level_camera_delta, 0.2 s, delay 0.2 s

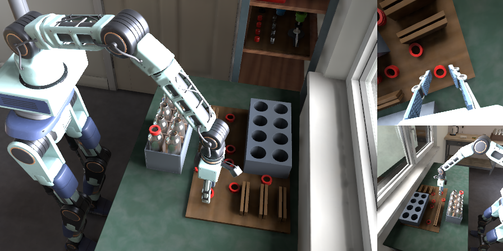R 81 1066 668, 0 100 0, -29 0 -96, 54. Base. Camera 1101, 1 75 66, 100 -1 0

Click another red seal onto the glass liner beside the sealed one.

R500501500500500500460 B500500500
